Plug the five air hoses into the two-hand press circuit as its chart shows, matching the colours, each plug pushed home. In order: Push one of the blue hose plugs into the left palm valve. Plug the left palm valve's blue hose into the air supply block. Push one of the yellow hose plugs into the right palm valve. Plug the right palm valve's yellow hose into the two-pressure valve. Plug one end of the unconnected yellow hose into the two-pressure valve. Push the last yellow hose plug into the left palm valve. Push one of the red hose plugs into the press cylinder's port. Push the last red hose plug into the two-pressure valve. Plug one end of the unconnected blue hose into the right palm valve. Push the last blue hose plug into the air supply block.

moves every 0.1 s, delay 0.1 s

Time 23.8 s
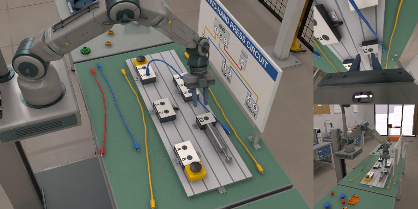C546 R548766498513590459595500530031e478656499

R536518491491482496500
R534520493491484495500e513526508
R528520496492486495500
R521518498493489495500
R513513499495492496500
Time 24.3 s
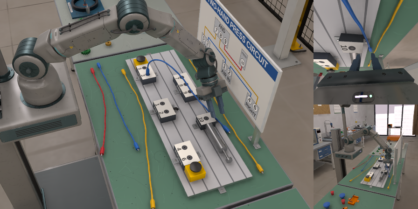C546 R564776495531582452584501555031e483668503

R508508500
R505508499499498499500
hold
R505507499501499499500
hold
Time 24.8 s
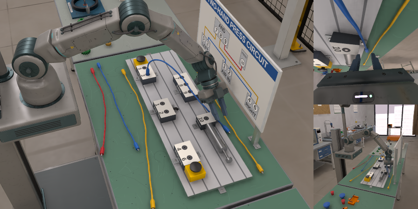C546 R565777495535579449581502559033e484669505

hold
R505504499502499498486
R505501500
R505499498
R503496497501501499500
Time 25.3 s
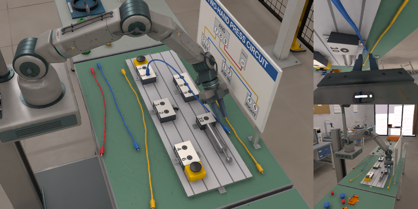C546 R567778494535579451580501560019e484669505

R505502492501501500500
R508509488502502501500
R508512488
R507511491
R504507495
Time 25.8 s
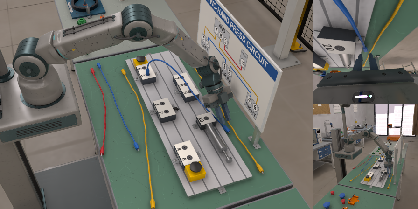C546 R570780490534581452582500558019e486674501

hold
hold
hold
hold
R501503499500499500500
R501506498499497499500
